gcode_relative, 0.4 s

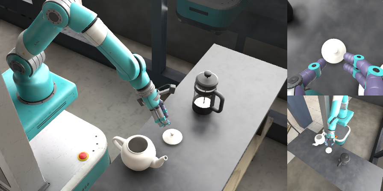R 180 -489 590, 12 -48 -87, -86 -49 15, 27, tips 0 -21 122, 10 20 123, -10 20 123. Camera -515 -892 1519, 57 40 -71, 56 -83 -2

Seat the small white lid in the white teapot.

G91 G1 X5.2 Y-18.2 Z-44.1 A0.0 B0.0 C0.0 S27.1
